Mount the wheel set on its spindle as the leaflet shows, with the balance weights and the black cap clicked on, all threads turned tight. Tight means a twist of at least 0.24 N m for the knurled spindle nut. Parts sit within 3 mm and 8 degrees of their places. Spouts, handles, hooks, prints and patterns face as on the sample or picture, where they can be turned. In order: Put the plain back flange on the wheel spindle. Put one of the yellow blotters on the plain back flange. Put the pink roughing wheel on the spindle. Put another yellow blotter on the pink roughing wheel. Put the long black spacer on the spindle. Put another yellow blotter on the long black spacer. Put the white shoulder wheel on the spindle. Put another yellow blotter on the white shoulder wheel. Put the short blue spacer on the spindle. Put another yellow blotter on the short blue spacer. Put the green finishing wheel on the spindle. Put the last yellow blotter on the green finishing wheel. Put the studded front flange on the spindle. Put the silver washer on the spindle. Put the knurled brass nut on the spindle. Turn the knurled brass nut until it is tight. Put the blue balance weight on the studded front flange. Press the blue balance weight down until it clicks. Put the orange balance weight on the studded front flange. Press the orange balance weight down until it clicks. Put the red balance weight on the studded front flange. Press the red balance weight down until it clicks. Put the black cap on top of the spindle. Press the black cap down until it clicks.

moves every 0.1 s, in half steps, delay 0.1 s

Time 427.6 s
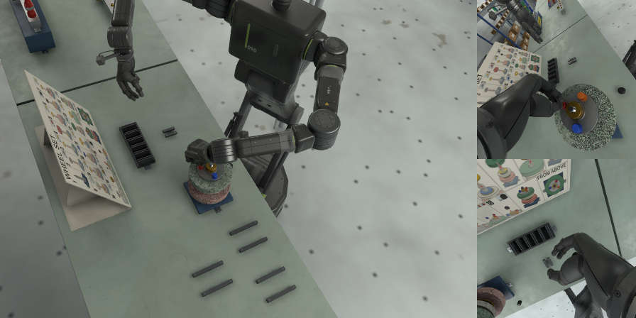C555 R440814530560565454444576534030t515524625i524569625m506570625r490540566l479539559e432750622 L501814461500600500569500428000t515456624i524448626m507447625r490460563l479460556e589759460

L504506502r500499498
L504510500500498502500
L504512500
L502512500
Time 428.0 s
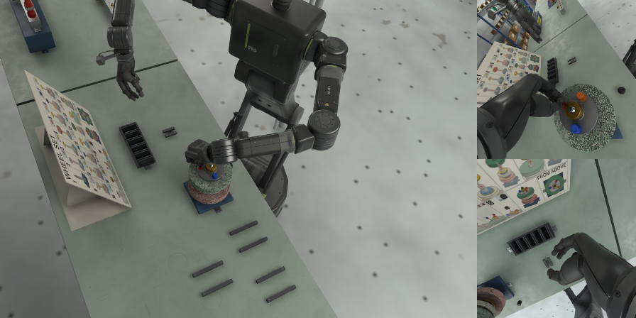C555 R440815530560565454444576534030t515524625i524569625m506570625r490540566l479539559e432750622 L501815461500600500569500428000t515456624i524448625m507447625r490459561l479460555e590760460

L502514502
L502518502t501494498i499503499m499502499
L504524502t501492497i499504499
L502528502
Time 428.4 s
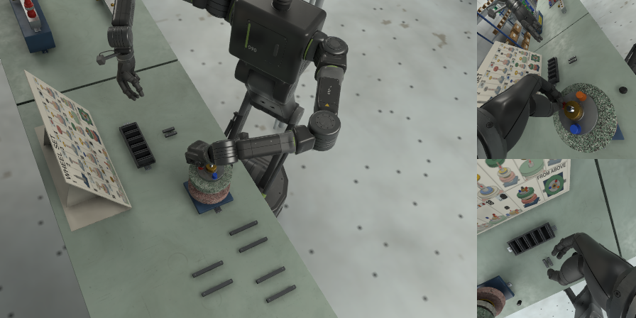C555 R440814530560565453444576534030t515524625i524569625m506570625r490540566l479539559e432750621 L501816461499600500570501428000t515458625i523448625m506449624r490459560l479460555e590760460

L504532502t501491497m500501500
L504536500t501489497r499499498l500499499
L504536500t501488496i499504498m500502500l500499498
L502538500t502487496r500499497
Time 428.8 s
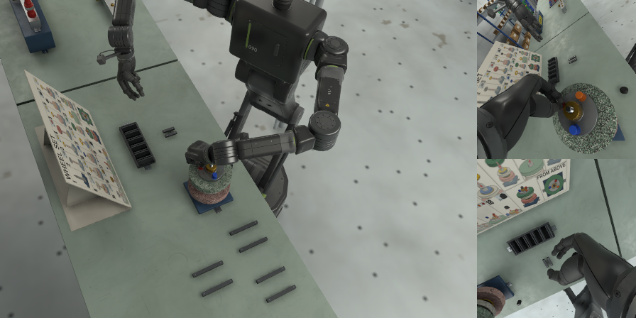C555 R441814530560565453444576534030t515524625i524569625m506570625r490540566l479539559e432750621 L501817461498600499570501428000t515457625i523449625m506450623r490458559l478460554e590761460

hold
Lr500499498l500499498
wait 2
L504522498t501490496i499502499m500501500
L504508498t501502499i501493501m501492502r500502503l501501503
